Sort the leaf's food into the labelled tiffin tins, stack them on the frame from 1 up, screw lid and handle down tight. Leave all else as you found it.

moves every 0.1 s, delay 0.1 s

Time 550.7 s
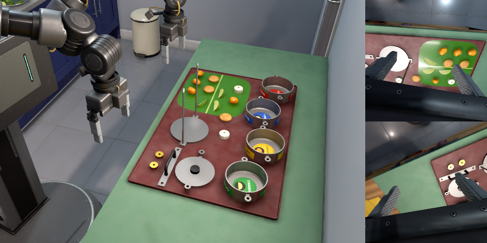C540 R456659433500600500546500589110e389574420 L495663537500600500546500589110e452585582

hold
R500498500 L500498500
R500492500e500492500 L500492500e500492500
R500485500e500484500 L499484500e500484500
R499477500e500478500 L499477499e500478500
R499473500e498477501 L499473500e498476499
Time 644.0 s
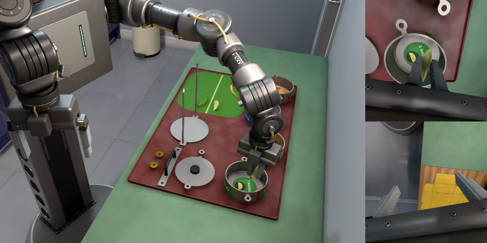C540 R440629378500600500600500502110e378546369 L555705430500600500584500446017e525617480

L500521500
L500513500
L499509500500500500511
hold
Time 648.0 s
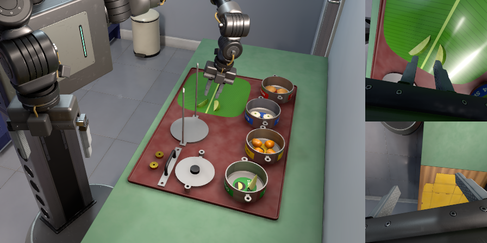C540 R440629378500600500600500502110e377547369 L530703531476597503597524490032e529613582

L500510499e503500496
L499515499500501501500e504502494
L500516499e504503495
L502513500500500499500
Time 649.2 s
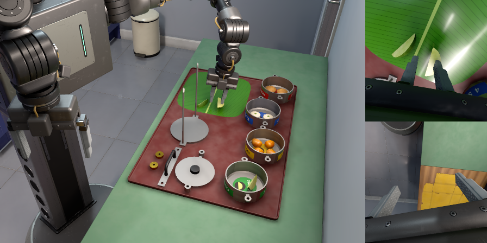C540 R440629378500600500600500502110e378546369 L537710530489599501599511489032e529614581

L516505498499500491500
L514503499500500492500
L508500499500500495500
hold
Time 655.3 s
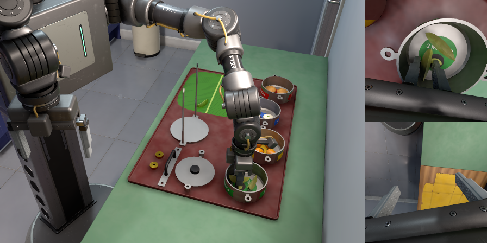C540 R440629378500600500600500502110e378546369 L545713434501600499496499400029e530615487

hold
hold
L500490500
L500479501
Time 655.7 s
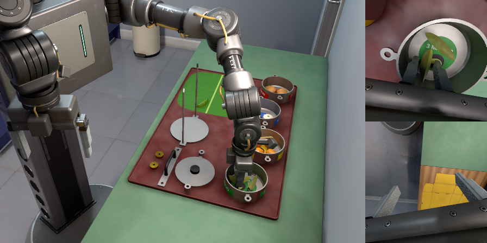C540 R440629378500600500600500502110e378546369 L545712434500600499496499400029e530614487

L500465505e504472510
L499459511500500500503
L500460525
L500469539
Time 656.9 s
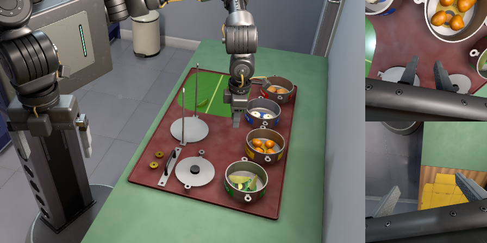C540 R440629378500600500600500502110e378546369 L545692483501600499496499400032e540597539

L495506557500495500500
L492506556500493501500
L488505555501491501500
L484505552501489500500
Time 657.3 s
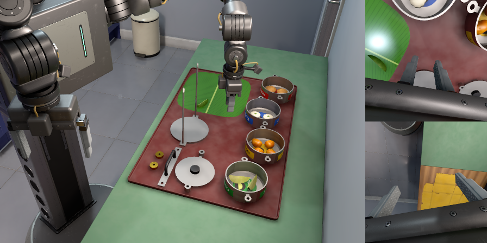C540 R440629379500600500600500502110e378546369 L542695506500600499506499400032e537601562

L480505548501485500500
L478505542500483500500e482509541
L477504535500482500500
L476503528500482500500
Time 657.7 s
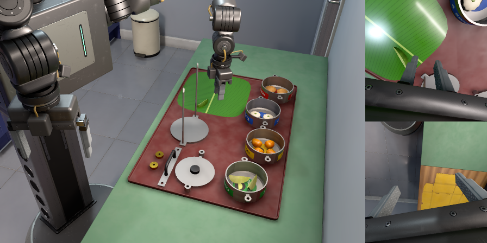C540 R440629379500600500600500502110e378546369 L534697524501600499528499404032e529605581

L476504524501482501500
L477504521501481501500
L479505520501481501500
L481506519500481500500
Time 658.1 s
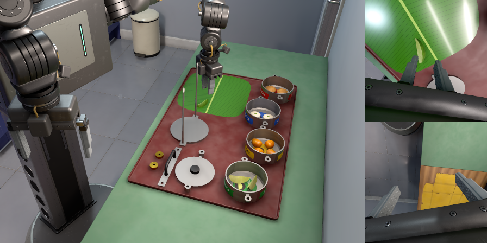C540 R440629378500600500600500502110e378546369 L524698533500600500552500415032e523610590

L483508517500481500500
L487509513500483500500
L492510507500488500500
L497509503501493500500
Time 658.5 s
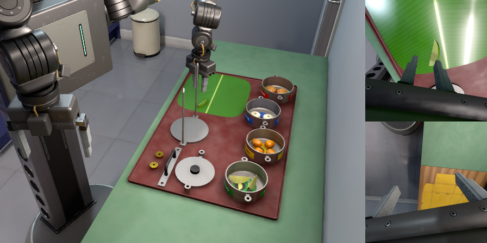C540 R440629379500600500600500502110e378546369 L519702539500600499571499429032e519613596

L499506501
hold
hold
hold
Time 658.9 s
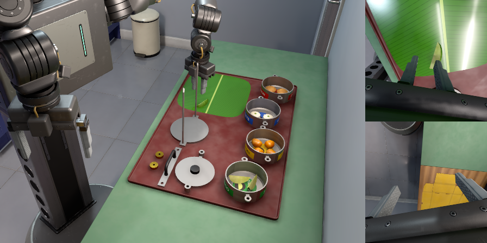C540 R440629378500600500600500502110e378546369 L519704539500600500573500431032e520613595

L499508499
L499517498499501501500
Re500501500 L499521499e502509497
L500518499e502509498
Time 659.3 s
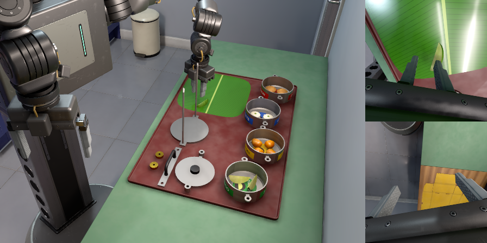C540 R440629378500600500600500502110e378546369 L518709539499600500572500431032e521615594

L502511497
L505502494
L506498494
L507497493
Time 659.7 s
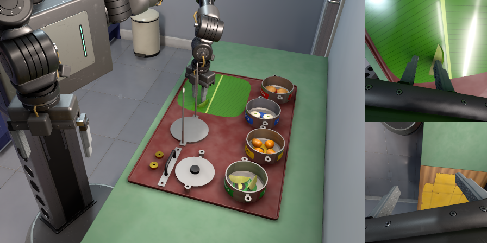C540 R440629378500600500600500502110e378546369 L520711537500600500572500431032e522616592

L507499493
L507500493
L507502493
L509503492
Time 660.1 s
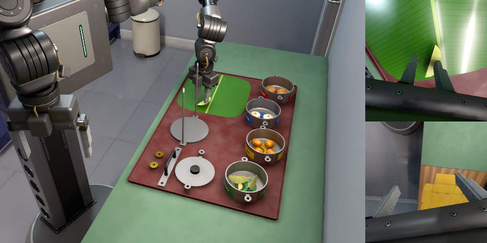C540 R440629378500600500600500502110e378546369 L523711534500600499572500431032e525615589

L511503490
L512502489
L508500492
hold
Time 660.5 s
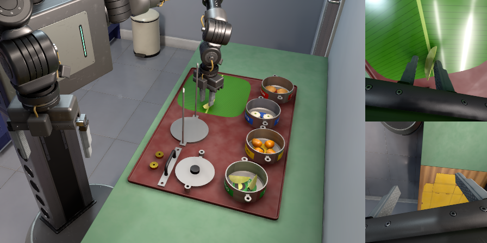C540 R440629378500600500600500502110e378547369 L527712530499600500572500431032e528615584

hold
hold
hold
hold
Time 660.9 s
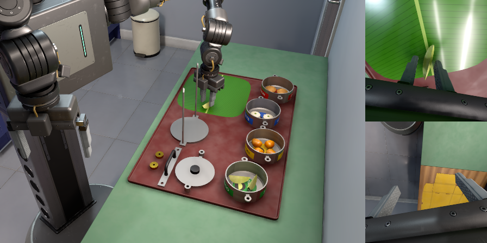C540 R440629379500600500600500502110e378546369 L527712530500600500572500431032e528615584

hold
hold
L500499500
hold
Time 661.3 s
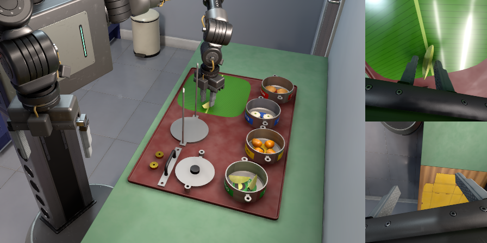C540 R440629378500600500600500502110e378546369 L527712530500600500572500431032e528615584

hold
L501506499500500500497
L502511498
L501509499500500500497
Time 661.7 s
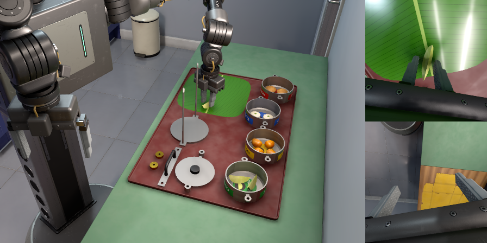C540 R440629378500600500600500502110e378547369 L527714530499600500572500431029e528615583

hold
L500500500500500499497
hold
L499500500500501500497
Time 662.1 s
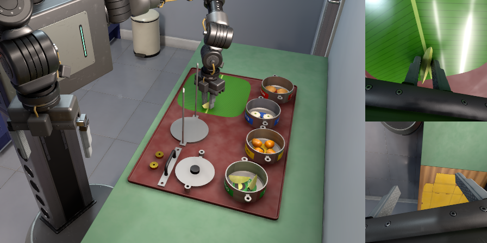C540 R440629378500600500600500502110e378546369 L528715530500600500572499431023e528616583

hold
L500500500500500500497
hold
L500500500500500500497
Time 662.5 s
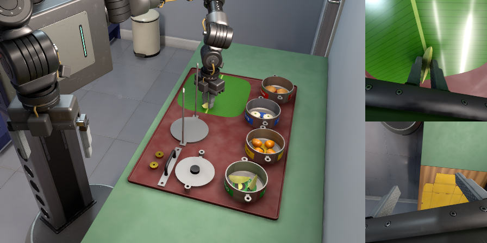C540 R440629378500600500600500502110e378547369 L528715530500600500572500430017e528616583

hold
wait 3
L500489500
L500479499500501500500
L504472492500506500500
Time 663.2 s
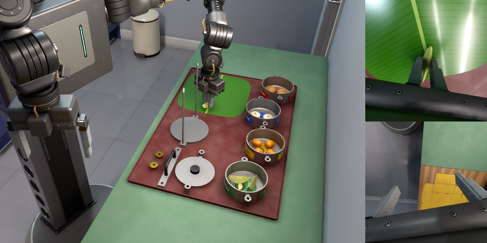C540 R440629378500600500600500502110e378546369 L528712530500600499571500430016e528614584

L508473484500512500500
L516477468500519500500
L521484457500522500500
L523490449500523500500
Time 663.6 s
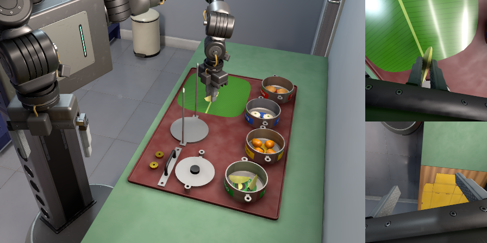C540 R440629379500600500600500502110e378546369 L532702521500600499556499417016e533609574

L521493446500522500500
L516495445500522500500
L513495444500522500500e513490441
L510495443500522499500
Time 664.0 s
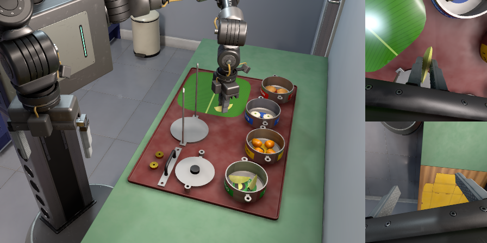C540 R440629378500600500600500502110e378547369 L540699499499600500527500404016e540606551

L508494443500521499500
L505494442499521500500
L504494442499522500500
L503494442499522500500
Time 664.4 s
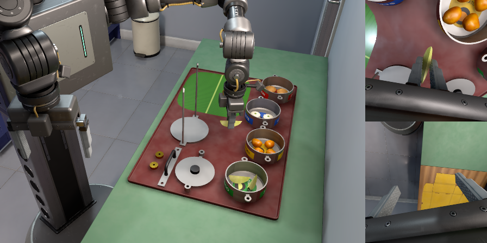C540 R440629378500600500600500502110e378547369 L543697475499600500497500400016e541603528

L503495442500522500500
L502495441500522499500e487493441
L501496442500522499500
L501496442499522499500
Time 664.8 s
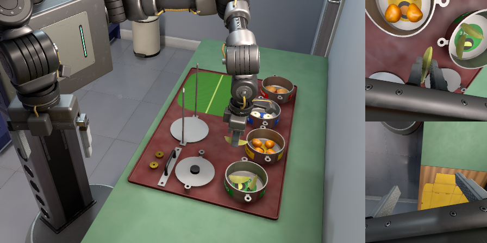C540 R440629378500600500600500502110e378546369 L544695451500600500466500406016e536601503

L502498445499522500500
L502500450499521500500
L502504459500518500500
L501507474500512499500
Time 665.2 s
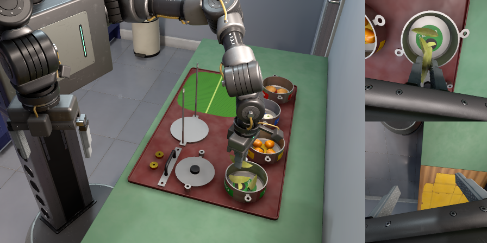C540 R440629378500600500600500502110e378546369 L544694429499600500439499421016e526603482

L500508488500506499500
L501506498
L501502501499501500500
L501500501
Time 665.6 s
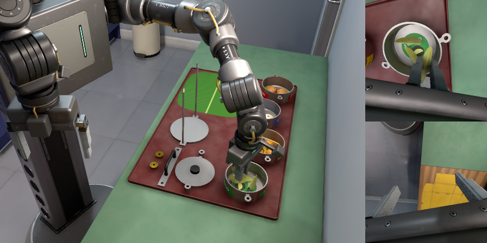C540 R440629378500600500600500502110e378546369 L545697424500600500433500426016e523605478

hold
hold
hold
L500507501
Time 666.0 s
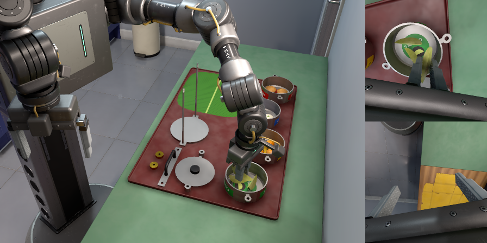C540 R440629378500600500600500502110e378546369 L545697424500600500432500426016e524605479

L499515501
L499524501501499500500
L499528500
L500527500
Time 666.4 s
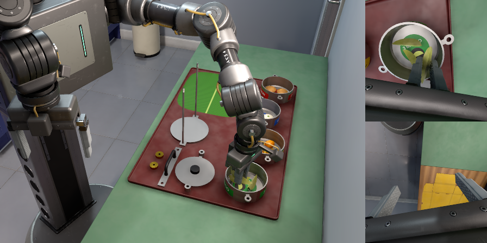C540 R440629379500600500600500502110e378546369 L544704425500600500433500426016e523611477

L500522500
L500515500
L500509501500500499508
L500504501
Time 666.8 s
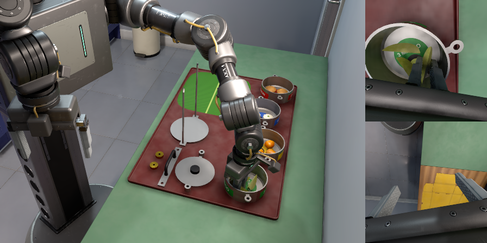C540 R440629378500600500600500502110e378546369 L545712424500600500433500426016e522616476

L499502500
hold
hold
hold
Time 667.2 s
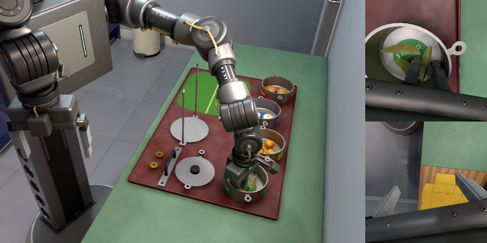C540 R440629378500600500600500502110e378546369 L544713425500600501433501426024e522617476

L500490500
L500478500500499500500
L501463501499492500500
L501455503500483500497
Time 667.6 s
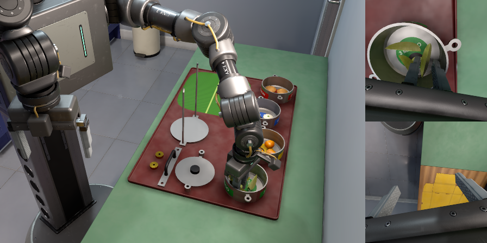C540 R440629378500600500600500502110e378546369 L544705424500600500436500423024e524611478

L503455510500470500500
L504461516500459501500e511478521
L506470525500455501500e514479528
L508476531500454501500e514476532
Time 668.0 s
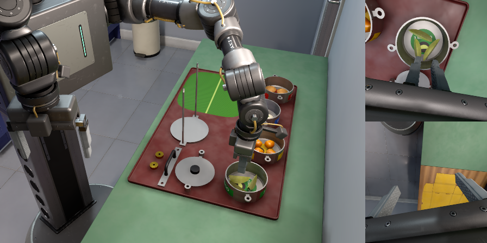C540 R440629378500600500600500502110e378546369 L546689430500600500482500402021e528601486

L510483539500453500500e517482540
L511489543500453500500e516486542
L512495547500453501500e516493545
L512499548500453501500e515499546
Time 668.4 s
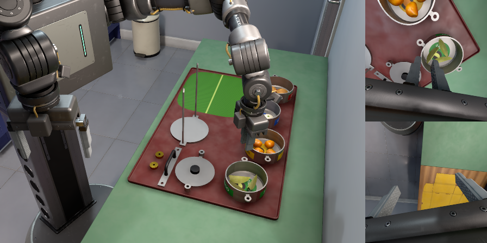C540 R440629378500600500600500502110e378546369 L551684447500600499546499411021e535595504

L511504547501453501500e512501543
L510510542501454500500e509504538
L508517533500455500500e508512531
L506521524500458500500e507519523
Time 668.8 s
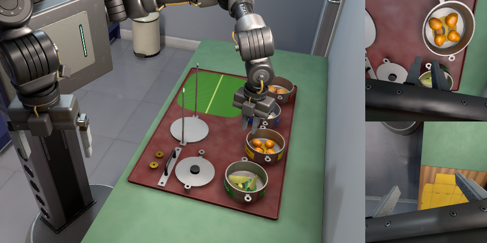C540 R440629379500600500600500502110e378546369 L555687464500600499590500457021e539597520

L504522515500466501500e505519514
L502520508501477501500e503515506
L500511502500488500500e501507500
L499504500
